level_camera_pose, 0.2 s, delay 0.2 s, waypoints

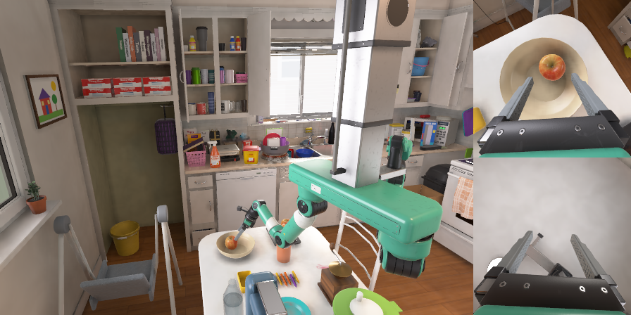R 692 228 1177, 21 -86 46, -91 0 41, 80. L -12 934 1431, -50 85 17, 24 -5 97, 80. Base. Camera 1780, -1 30 95, 100 2 0
R673557544521414546409500541080 L497733608450585517524495597080 B500500500

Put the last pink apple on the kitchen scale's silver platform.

L487749611450585516523495597080
